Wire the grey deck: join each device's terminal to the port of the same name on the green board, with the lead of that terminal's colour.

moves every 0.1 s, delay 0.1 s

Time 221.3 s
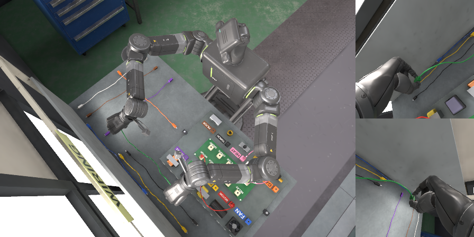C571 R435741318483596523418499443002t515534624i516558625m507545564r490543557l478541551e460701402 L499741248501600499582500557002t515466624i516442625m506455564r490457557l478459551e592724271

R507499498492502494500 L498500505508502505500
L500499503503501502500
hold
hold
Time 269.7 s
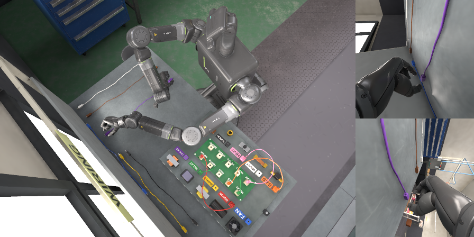C571 R490788410557561555431500572016t515525624i515569625m506543574r490540566l479539559e458704419 L404788327443562446569500428016t515475624i515431625m506457574r490460566l478461560e522751313

hold
R500507502t500504500i500496500e496513499 L501507502t500495500i500505500
R499513502e492521502 L500513502
R500514502e493523500 L500515503t500495500i500505500
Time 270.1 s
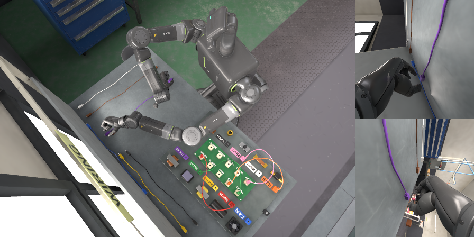C571 R490790410557562555431500572014t515527624i515568625m507543574r490540566l479539559e458706419 L404790327443562446569500428013t515473624i515433625m506457574r490460566l478461560e522752313

R500509502t500503500i500496500e497514498 L500508502499500500500t500496500i500505500
R501506502t500503500i500496500e500507496 L502505502t500496500i500505500
Lt500496500i500505500
Rt500503500i501496500 Lt500496500i501505500
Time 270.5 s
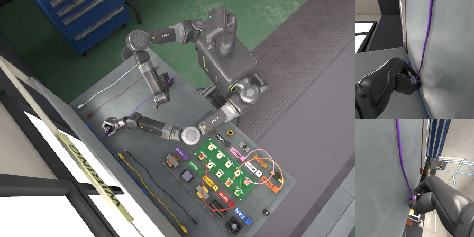C571 R490794410557561555431500572008t515531624i515563625m507543574r490540566l479539559e456711419 L404793327443561445569500428005t515468624i515439626m506456574r490460566l478461560e522754314

Rt500503500i501496500 Lt500496500i501505500
Lt500498499i500503499
Rt500503500i500496500 Lt501491497i501509497m500500498r500500498l501500498
R500499501t500503500i500495500 Lt502485495i502515494m500500497r500500497
